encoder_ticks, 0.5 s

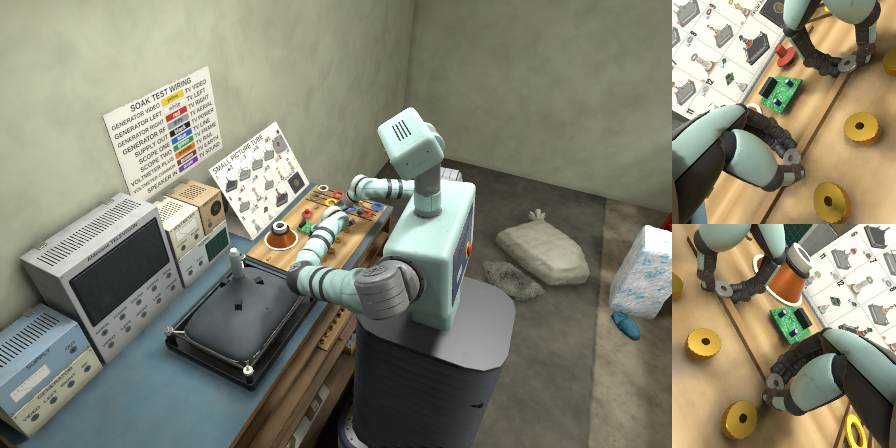R joints 7 55 -10 120 64 -74 37, 435 -309 805, 0 0 -100, 95 30 1, 15, tips 13 25 104, 20 53 105, 5 52 106. L joints 71 -1 -72 77 51 -90 96, 442 -189 803, -1 0 -100, -92 39 1, 16, tips 13 -25 104, 20 -54 105, 6 -54 105. Torso joints 224. Base. Camera -99 873 1868, 32 -71 -63, -91 -41 0
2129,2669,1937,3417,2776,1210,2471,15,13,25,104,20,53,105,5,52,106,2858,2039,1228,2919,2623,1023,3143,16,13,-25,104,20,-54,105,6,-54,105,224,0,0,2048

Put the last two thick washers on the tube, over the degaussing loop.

2159,2727,1964,3470,2854,1147,2541,0,12,30,103,20,50,104,5,48,105,2903,2092,1303,3050,2741,889,3156,1,13,-30,103,20,-51,104,6,-53,105,224,0,0,2048
